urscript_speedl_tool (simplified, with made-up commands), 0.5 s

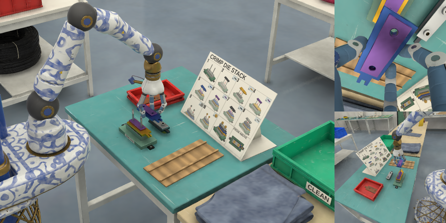R -47 1121 1721, -1 100 -2, 80 2 60, 40, tips 0 -43 149, 18 11 147, -18 11 148. Base. Camera 1279, 1 55 84, 100 -1 0

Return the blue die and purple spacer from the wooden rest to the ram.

speedl(in_tool([0.113, -0.016, 0.026, 0.02, -0.01, 0.03]), a=5)
rq_move(209)
set_thumb([0.000, 0.000, 0.000])
set_index([0.000, 0.000, 0.000])
set_middle([0.000, 0.000, 0.000])
set_base([0.000, 0.000, 0.000])
